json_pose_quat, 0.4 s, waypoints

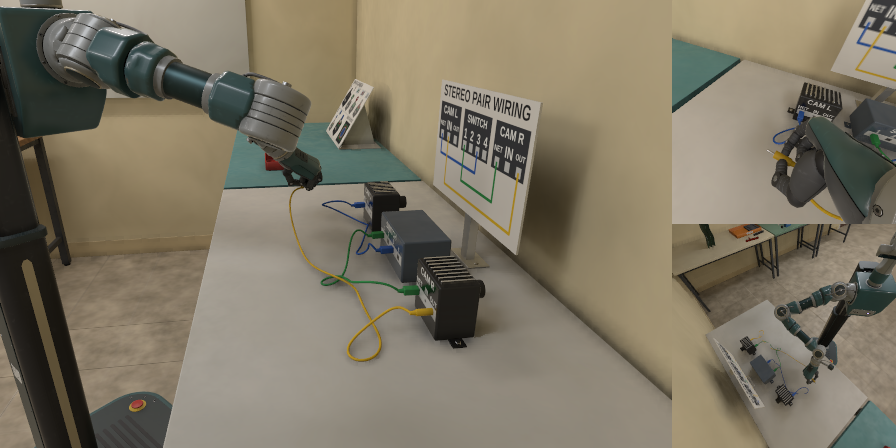R 514 -222 93, 25 34 -91, 71 -70 -7, 0, tips 20 35 105, 19 55 109, 7 45 62, -10 43 56, -22 42 51. Base. Camera -338 -1027 463, 72 59 -37, 63 -77 0
{"arm": {"position": [0.514, -0.222, 0.093], "rotation": [0.113, -0.903, -0.370, -0.186], "gripper": 0.000, "thumb": [0.020, 0.035, 0.105], "index": [0.019, 0.055, 0.109], "middle": [0.007, 0.045, 0.062], "ring": [-0.010, 0.043, 0.056], "little": [-0.022, 0.042, 0.051]}, "base": [0.000, 0.000, 0.000]}

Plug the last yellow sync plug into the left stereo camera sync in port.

{"arm": {"position": [0.518, -0.238, 0.093], "rotation": [0.103, -0.951, -0.226, -0.183], "gripper": 0.001, "thumb": [0.021, 0.046, 0.099], "index": [0.021, 0.046, 0.103], "ring": [-0.010, 0.044, 0.055], "little": [-0.021, 0.041, 0.051]}}
